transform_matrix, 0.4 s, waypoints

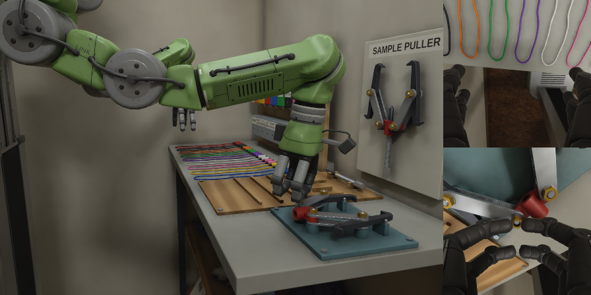R 467 -285 46, -11 11 -99, -73 -69 0, 8, tips 18 -12 130, 18 12 130, -18 10 129, -18 -9 129. L 393 355 119, 0 0 -100, 0 -100 0, 126, tips 18 74 147, 18 -74 147, -18 -74 147, -18 74 147. Base. Camera 153 -828 259, 30 94 -18, 95 -31 -1
right matrix: 0.679 -0.726 -0.109 0.467 -0.718 -0.688 0.111 -0.285 -0.155 0.003 -0.988 0.046; gripper: 0.008; thumb: 0.018 -0.012 0.130; index: 0.018 0.012 0.130; middle: -0.018 0.010 0.129; ring: -0.018 -0.009 0.129
left matrix: 1.000 0.000 -0.002 0.393 0.000 -1.000 0.000 0.355 -0.002 0.000 -1.000 0.119; gripper: 0.126; thumb: 0.018 0.074 0.147; index: 0.018 -0.074 0.147; middle: -0.018 -0.074 0.147; ring: -0.018 0.074 0.147
base: 0.000 0.000 0.000

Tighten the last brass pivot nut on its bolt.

right matrix: -0.149 -0.989 0.023 0.481 -0.978 0.150 0.145 -0.282 -0.147 -0.001 -0.989 0.046; gripper: 0.000; thumb: 0.018 -0.007 0.128; index: 0.018 0.004 0.127; middle: -0.018 0.004 0.127; ring: -0.018 -0.005 0.127
left matrix: 1.000 0.000 -0.002 0.393 0.000 -1.000 0.001 0.355 -0.002 -0.001 -1.000 0.119
